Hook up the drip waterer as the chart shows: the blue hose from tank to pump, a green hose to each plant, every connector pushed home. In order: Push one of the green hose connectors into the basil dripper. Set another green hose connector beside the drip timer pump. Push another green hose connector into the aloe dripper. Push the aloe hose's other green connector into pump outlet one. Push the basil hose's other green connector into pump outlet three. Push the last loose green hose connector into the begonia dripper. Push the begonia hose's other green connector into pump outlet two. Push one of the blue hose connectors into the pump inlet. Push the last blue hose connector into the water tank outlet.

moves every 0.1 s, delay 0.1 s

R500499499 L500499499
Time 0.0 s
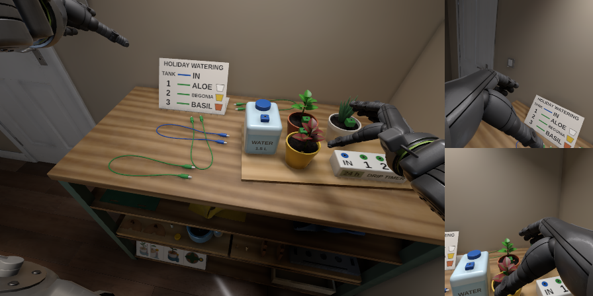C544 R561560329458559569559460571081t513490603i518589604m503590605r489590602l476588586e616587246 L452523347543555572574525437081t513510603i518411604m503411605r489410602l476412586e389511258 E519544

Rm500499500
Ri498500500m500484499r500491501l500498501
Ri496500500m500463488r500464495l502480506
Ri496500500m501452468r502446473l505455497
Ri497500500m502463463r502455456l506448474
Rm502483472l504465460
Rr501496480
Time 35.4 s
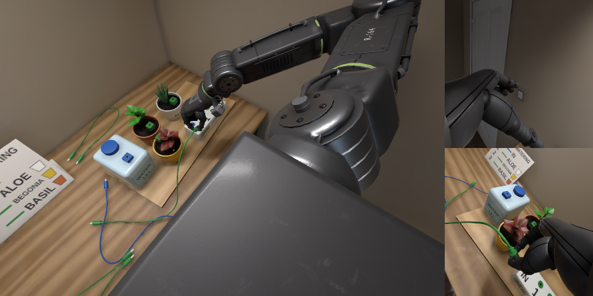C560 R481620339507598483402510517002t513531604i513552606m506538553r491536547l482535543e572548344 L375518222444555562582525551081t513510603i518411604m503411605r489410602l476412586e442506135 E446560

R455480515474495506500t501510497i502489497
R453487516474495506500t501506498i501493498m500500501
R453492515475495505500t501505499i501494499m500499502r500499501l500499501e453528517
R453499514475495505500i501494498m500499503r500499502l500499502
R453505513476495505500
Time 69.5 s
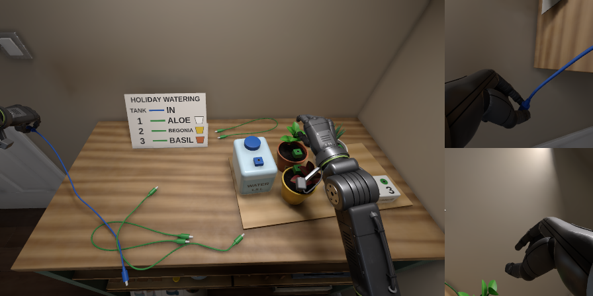C548 R552588351494553585479416551015t512520605i513558605m505537562r492534556l482533550e578625242 L345611374449582526455500411003t513472604i513449606m506463556r492465549l482466545e387570276 E499548

hold
L507488495
L513478491501501501500t500496499i500505498m500500501r500500501
L520467485505504505500l501501501
L525461481509507509500t500497499i500504499m500500502r500501501
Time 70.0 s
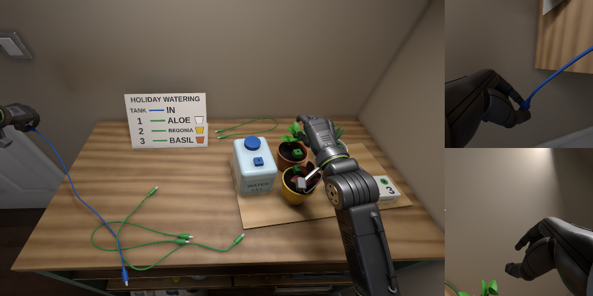C548 R552588351494553585479416551015t512520605i513558605m505537562r492534556l482533550e578625242 L347608373449582526455500411003t513472605i513449606m505463557r492465550l482466546e386569273 E499548

L529458479512510513500t501494498i501505498e475482451
L531456479513511515500t501491497i501508498m501500500e479479453
L532456479514512515500t501490497m500500498r500499498l500499499e482475457
L532456479514513515500t501487496i502512496r500500498l500499498
L531456479514513515500t501484495i503516494m500500497
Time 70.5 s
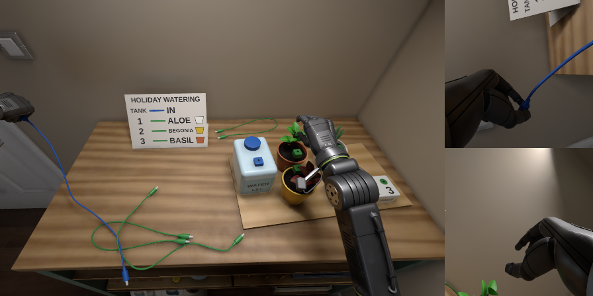C548 R552588351494553585479416551015t512520605i513558605m505537562r492534556l482533550e578625242 L357592367440567544444504417003t513471604i513449606m506463558r492466551l482467546e376563255 E499547

L531456479514513516500t501486495i503515494r500500498l500500498
L530456479515513516500t501488496i502513495m500500498l500499498
L530456479515513516500t500489496i501512496m500499498r500499498
L530456479515513516500i501511496
L530456479514513516500t501489496i502512496
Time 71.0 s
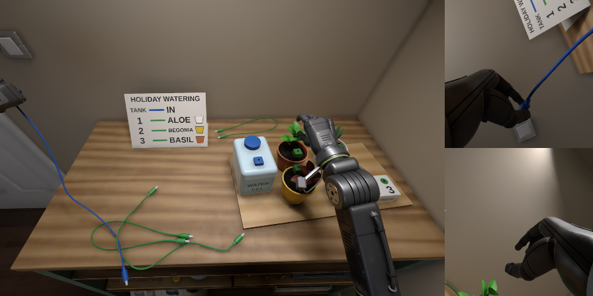C548 R552588351494553585479416551015t512520605i513558605m505537562r492534556l482533550e578625242 L368573359437542565430506429002t513471604i513450606m505463554r492465548l482465543e373552241 E499548

L530456479514513516500m500500499r500499499
L530456479514513516500t501487496i502513496
L532455479513511513500t501486495i502514495
L534452477511510510500t501485495i502515495
L536450476508508507500t501487496i502514495
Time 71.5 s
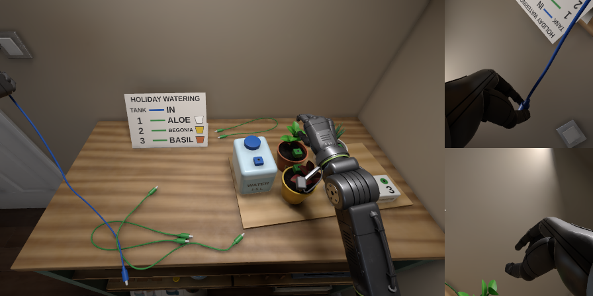C548 R552588351494553585479416551015t512520605i513558605m505537562r492534556l482533550e578625243 L380555352443515581418502442002t513471604i513450606m506462553r492464547l482465543e373545230 E499548

L538449475506507504500t501488496i502513495e505475480
L540449474504507503500t501489497i502512496e507471482
L541450474504507502500t501490497i502511496e508470482
L542451473504507502500e509472483
L542451474504506502500t501490497i502510497e510472484
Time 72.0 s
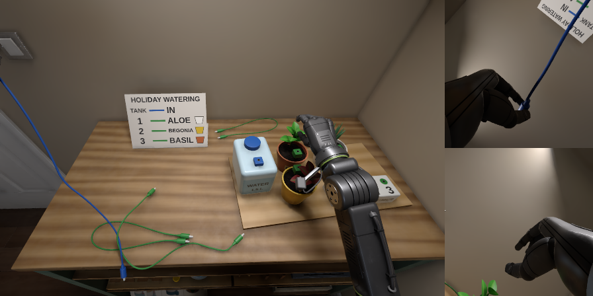C548 R552588351494553585479416551015t512520605i513558605m505537562r492534556l482533550e578625242 L395535343451505587413501451003t513471604i513450606m506462553r492464547l482465543e375536222 E499547

L541450475504506502500e512471486
L541449478504506502500e514467487
L539446482504507502500e517462490
L536443488504507502500
L533440494504507502500t501492497i501509497
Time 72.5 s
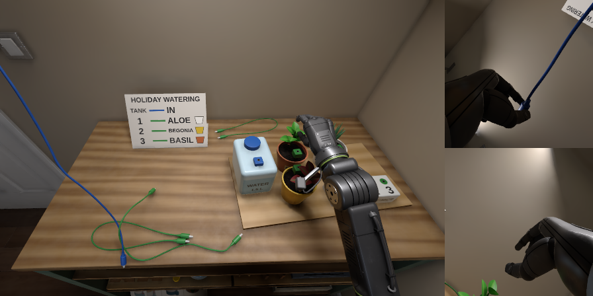C548 R552588351494553585479416551015t512520605i513558605m505537562r492534556l482533550e578625242 L411515334458499591409501458003t513471604i514450606m506462553r492464547l482465543e380524217 E499548

L530439500504506502500i501508497m500500501
L527440505504506501500t501492498r500500501
L524443507504506501500t501489497i501510497
L520450507504505501500t502484495i502515495
L516458506503505501500t502481493i503518493r499500500
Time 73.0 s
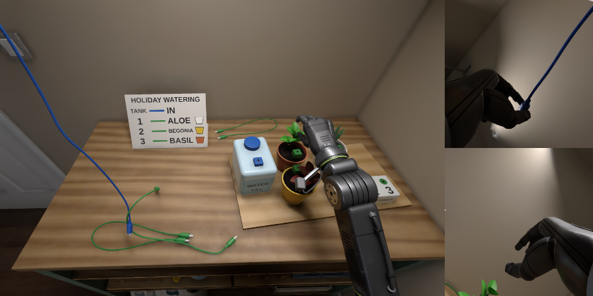C548 R552589351494553585479416551015t512520605i513558605m505537562r492534556l482533550e578625242 L422492334465495593406501465003t513472604i514450606m506462553r492464548l482465543e394502215 E499548

L510472503502503501500t502484494i503518493
R500499499 L505485501t501487495i501516494m500500499r500500499
Lt501491497i499512496
Lt501495499i499507498
Lt501496499i501505499m500501502r500500501l500501501
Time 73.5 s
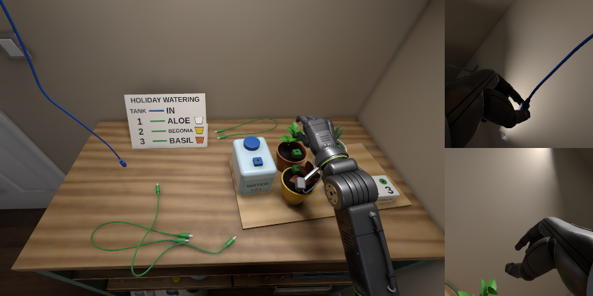C548 R552589351494553585479416551015t512520605i513558605m505537562r492534556l482533550e577625242 L426482336469492595405500469002t513471604i513450606m506462553r492464547l482465543e406491215 E499548

Lm500501503r500501502l500501502
Lm500501503r500501503
Lm500500502l501500502
hold
L500499497
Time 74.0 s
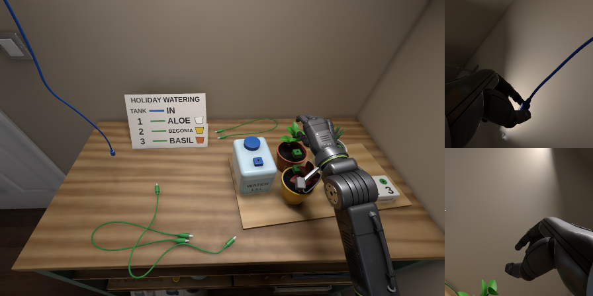C548 R552589351494553585479416551015t512520605i513558605m505537562r492534556l482533550e577625242 L426481336469492595405500469003t514472605i513449606m506463556r492465550l482466545e406491215 E499548

hold
Lm500500501r500500501
Lt500496499m500500502l500501501
hold
hold
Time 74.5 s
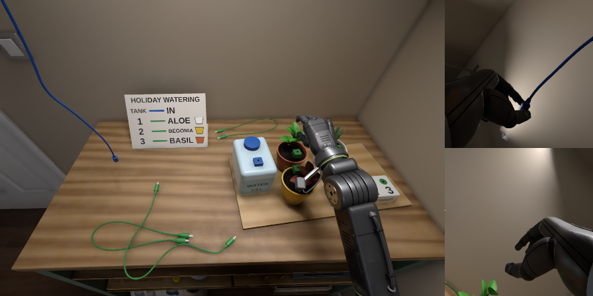C548 R552589351494553585479416551015t512520605i513558605m505537562r492534556l482533550e578625242 L426481336469492595405500469003t514472605i513449606m506463557r492465551l482466546e406491215 E499548

hold
Lr500501501l500500501
Lt500496499i501504499m500500501
hold
hold
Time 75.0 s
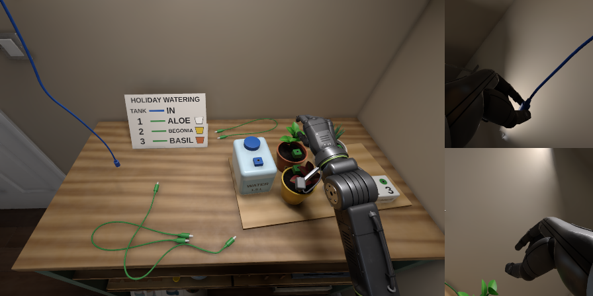C548 R552589351494553585479416551015t512520605i513558605m505537562r492534556l482533550e578625242 L426481336469492595405500469003t514472605i513449606m506463558r492466552l482467547e406491215 E499548

hold
hold
Li500505498
hold
hold
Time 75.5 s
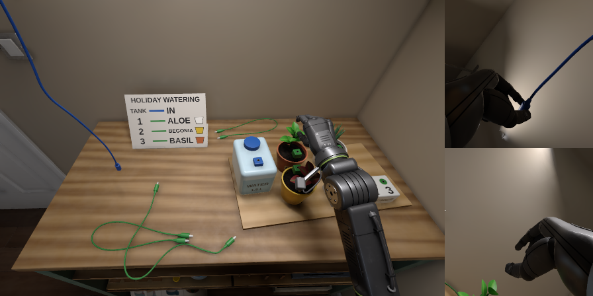C548 R552589351494553585479416551015t512520605i513558605m505537562r492534556l482533550e578625242 L426481336469492595405500469003t514472605i514449606m506463559r492466552l482467547e406491215 E499548

Lt500494498i501506498
Lt500493498m500500499r500499499l500500499
Lt500492497i501507498m500500498
Lt500491497i501508498m500500497r500499498l500499498
Lt500490497r500500498
